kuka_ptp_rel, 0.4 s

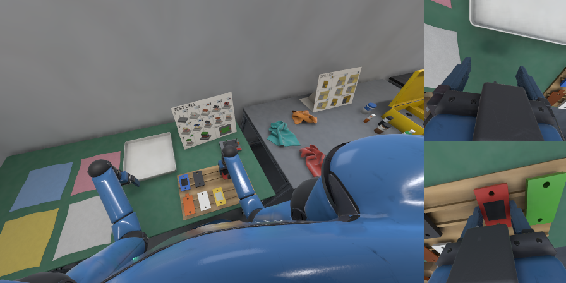R joints -1 -3 101 0 -99 3, 422 -210 830, 0 0 -100, -3 -100 0, 55. L joints 17 9 102 0 -111 -18, 465 336 907, 0 0 -100, -1 -100 0, 94. Torso joints 741. Base. Head -17 54. Camera 100 -22 1657, 55 -17 -81, -30 -95 0

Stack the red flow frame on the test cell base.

R: PTP_REL {A1 0.30, A2 0.75, A3 4.38, A4 0.01, A5 -5.14, A6 -1.54}
R: GRIP(52.5)
